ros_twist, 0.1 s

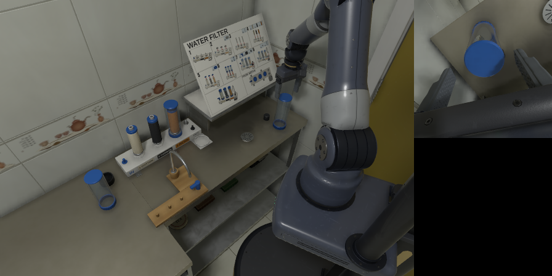R 285 -395 967, 0 -1 -100, 61 79 0, 83. Base. Camera 141 544 1614, 35 -62 -71, -89 -46 -3

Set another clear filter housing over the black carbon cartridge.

twist: {linear: {x: -0.004, y: 0.004, z: -0.054}, angular: {x: 0.00, y: 0.00, z: 0.00}}
gripper: {position: 0.083}
cmd_vel: {linear: {x: 0.000, y: 0.000}, angular: {z: 0.00}}
